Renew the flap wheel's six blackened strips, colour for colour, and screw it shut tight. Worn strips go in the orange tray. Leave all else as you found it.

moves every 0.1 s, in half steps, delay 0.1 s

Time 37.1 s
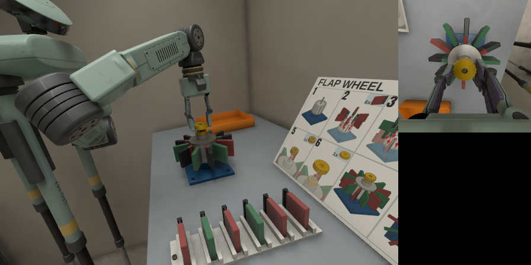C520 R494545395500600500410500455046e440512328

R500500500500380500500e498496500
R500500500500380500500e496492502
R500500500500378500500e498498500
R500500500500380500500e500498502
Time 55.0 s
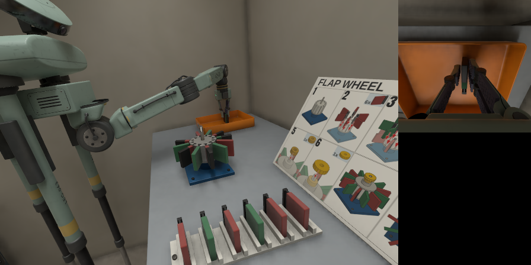C520 R527575521500600500598500521023e482523444

hold
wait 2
R500492500
R500482500
R500462500
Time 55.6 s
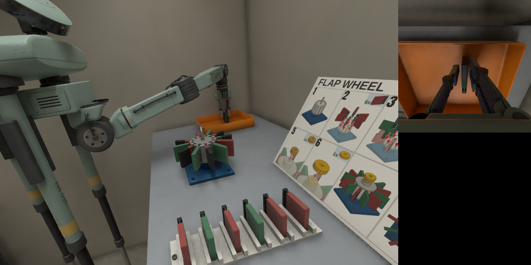C520 R527573521500600500598500521023e481523444

R498444496500498500500
R492418480500494500500
R483404458500488500500
R469414425500478500500
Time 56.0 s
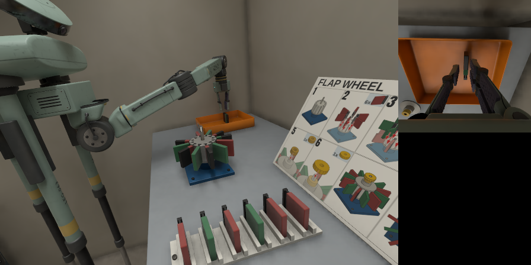C520 R525558517500600500597500525023e480515441

R456444401500470500500
R448468379500464502500
R444484373500464502500
R440492367498466502500
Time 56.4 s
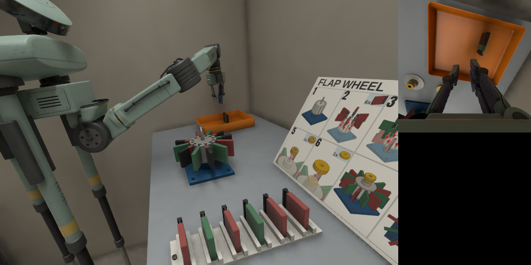C520 R515549495501600501588499547023e485506411

R440494365498466504500
R440496367498468504500
R440498367498468504500
R440498369498468504500
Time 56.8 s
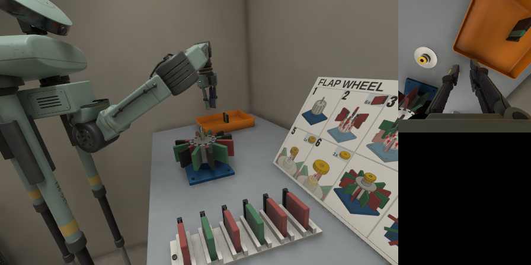C520 R503548467501600501575499566023e481505381

R442498367498468504500
R442498367498468502500e446522375
R442496367498468502500e440528381
R440496367498466504500e430534383
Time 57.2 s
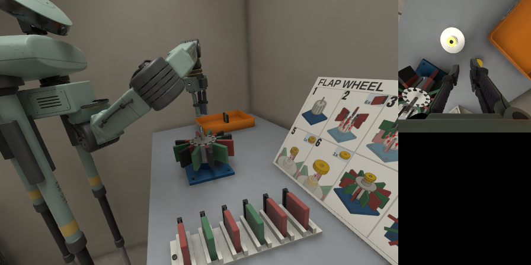C520 R491547439502600500558499582023e470510354

R442498369498466504500e410522389
R442504367498466502500e386514390
R442510373498468502500e374512402
R452526395498476504500e381512422
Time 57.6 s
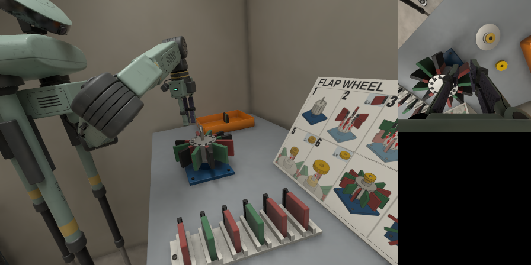C520 R479548413502600500537499593023e448514332

R463542421500486504500e399512444
R481550458500494502500e430502469
R492552482e464500487
R498544496e490504496
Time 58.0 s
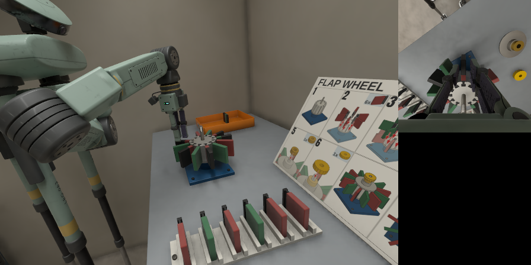C520 R474558402500600500530499595023e433516323

R500532500500500500477
R500516500
R500506500500500500500
hold
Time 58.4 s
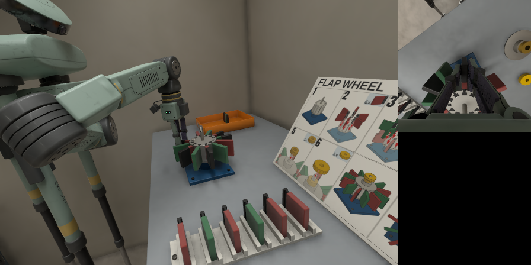C520 R474562402500600500530500595012e432517323

hold
hold
hold
hold
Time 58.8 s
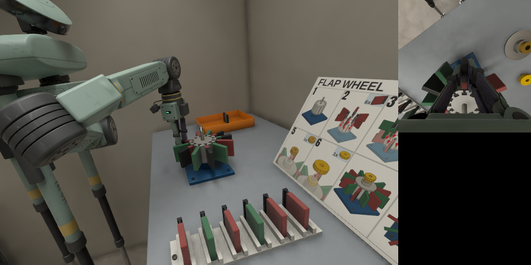C520 R474562402500600500530500595011e433517323

R500490500
R500476500
R500458500
R500444500
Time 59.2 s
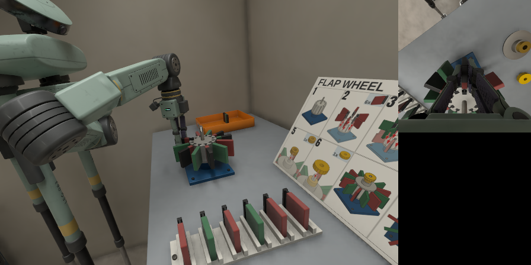C520 R474557402500600500530500595011e432515323

R502438500
R502438504
R508444522500502502500e516456526
R517448548500506500500e537448541
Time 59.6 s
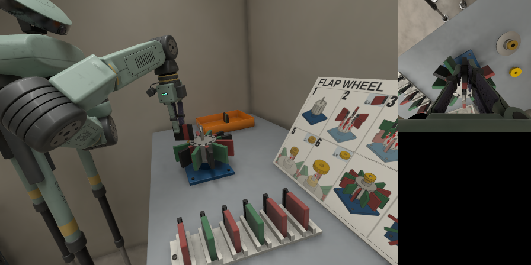C520 R474545403500600501531499595011e434509326

R531464583498516500500e579458559
R540480609500526500500e597462578
R548494625500532500500e611472592
R548500629502534498500e612492600
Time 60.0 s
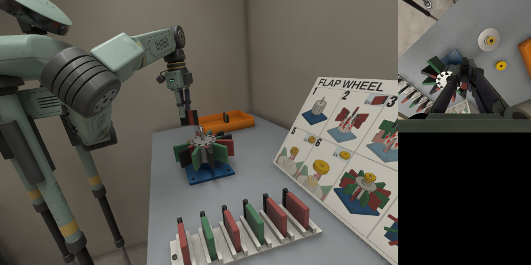C520 R482539424499600499546501589011e452500342

R548504629502534498500e614512606
R548506627502532498500e592506610
R548506631502532498500e584508617
R546504629502532496500e568506619
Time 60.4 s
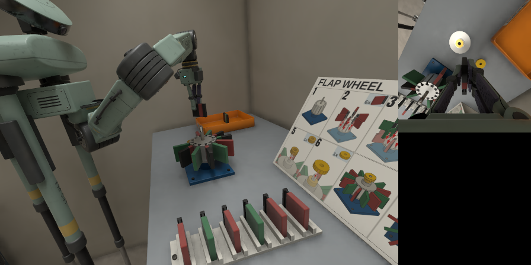C520 R492540450499600499565501576011e473501365

R548506631502532498500e552500623
R548506627502530498500e546514625
R548506629502532498500e538518629
R548508627502532496500e522510628
